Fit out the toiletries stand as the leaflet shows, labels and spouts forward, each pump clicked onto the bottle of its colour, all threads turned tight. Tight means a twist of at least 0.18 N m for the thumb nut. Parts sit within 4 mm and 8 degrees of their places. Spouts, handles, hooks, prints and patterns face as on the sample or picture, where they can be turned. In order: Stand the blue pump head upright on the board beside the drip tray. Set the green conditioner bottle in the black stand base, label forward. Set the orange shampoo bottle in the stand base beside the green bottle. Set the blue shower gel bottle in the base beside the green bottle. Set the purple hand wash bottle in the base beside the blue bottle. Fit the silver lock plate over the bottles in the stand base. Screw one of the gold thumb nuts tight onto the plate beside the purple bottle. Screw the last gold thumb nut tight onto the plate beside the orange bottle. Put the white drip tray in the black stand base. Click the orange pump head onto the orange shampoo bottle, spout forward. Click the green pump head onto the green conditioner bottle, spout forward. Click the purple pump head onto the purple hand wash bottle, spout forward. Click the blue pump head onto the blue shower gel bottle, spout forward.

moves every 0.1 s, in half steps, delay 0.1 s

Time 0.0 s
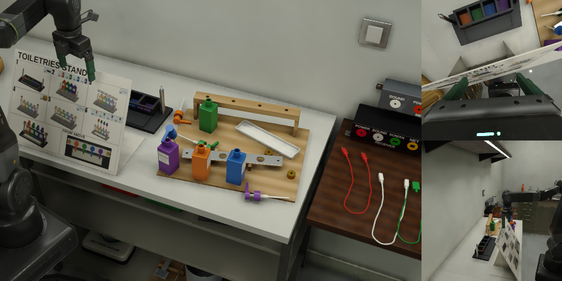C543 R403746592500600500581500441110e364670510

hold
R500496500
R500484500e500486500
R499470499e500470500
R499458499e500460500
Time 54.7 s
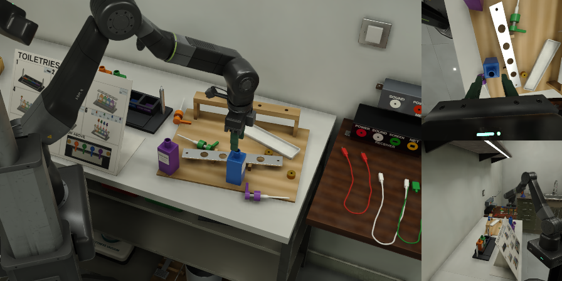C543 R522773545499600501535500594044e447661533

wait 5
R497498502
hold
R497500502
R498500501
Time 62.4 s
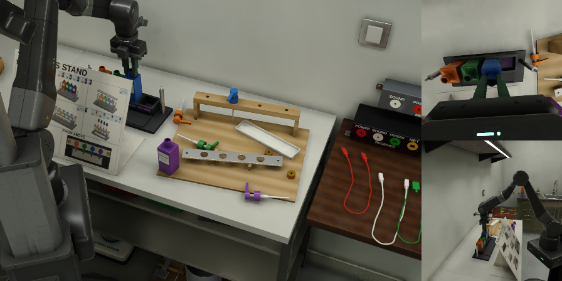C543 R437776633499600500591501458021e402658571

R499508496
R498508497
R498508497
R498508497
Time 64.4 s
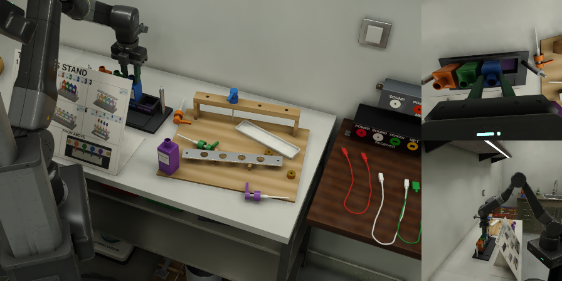C543 R436782633500600500591500458044e402661574

R499496496
R499488496
R499476498
R499458498
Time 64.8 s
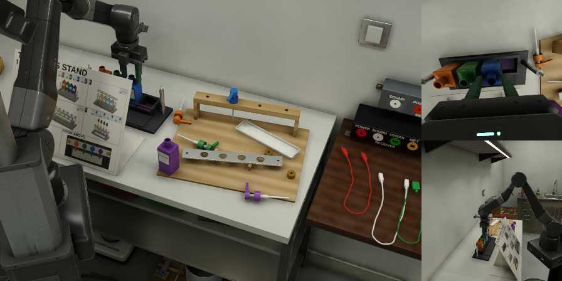C543 R437780633499600500591500458044e402660572

R501442494
R518442480
R541454465500502500500
R563476447500504500500
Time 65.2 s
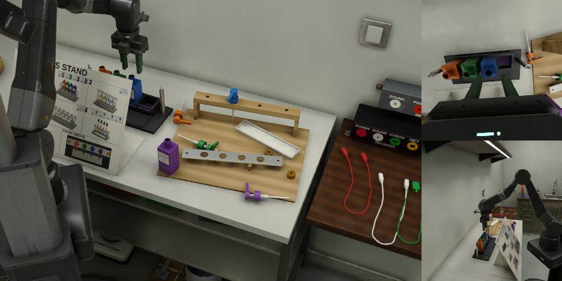C543 R441769629500600500590500457044e403655565

R577496435500506500500
R578506427500506500500
R575506422499506498500
R565506414499506498500
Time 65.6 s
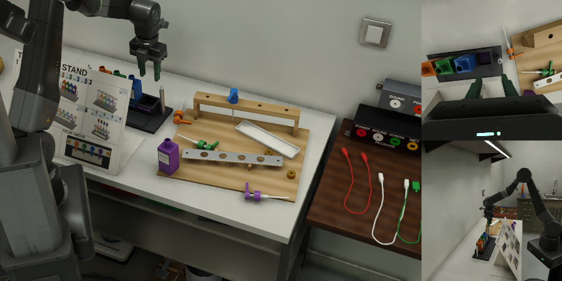C543 R458769614499600500589501454044e410653559

R553506408
R539506401500504500500
R525504395499506498500
R516504392499506498500
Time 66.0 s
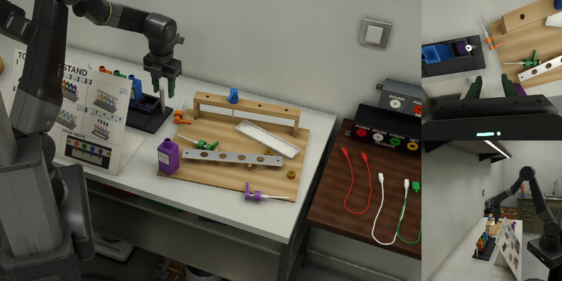C543 R467771593499600500587501450044e414650550

R510504391500506500500
R509506392500506500500
R508506395499506498500
R506504406499504498500
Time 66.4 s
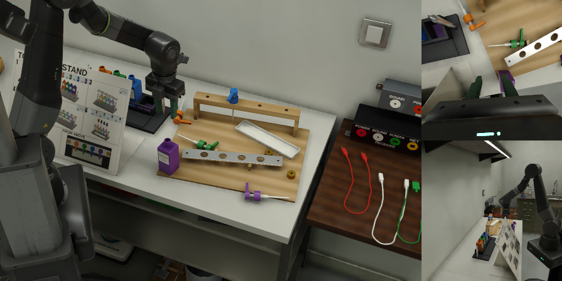C543 R470772570500600501584501446044e415646539

R503502420499504498500
R504502442
R503500462
R500500478
